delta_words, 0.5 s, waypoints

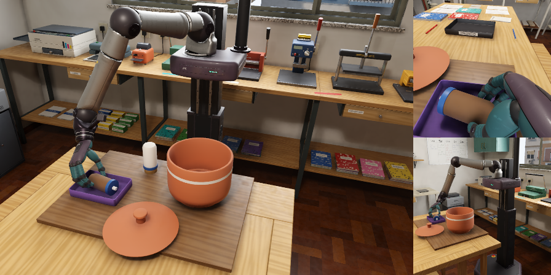R -347 660 866, 50 83 -25, -44 0 -90, 44, tips 16 16 124, 21 75 125, 4 77 126, -13 71 122, -27 71 109. Base. Camera 717, 2 49 87, 100 -4 0

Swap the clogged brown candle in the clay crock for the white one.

R right 0 tipaway 0 open 23t499489500i500512500m500511499r500517499l499520500 B500500500
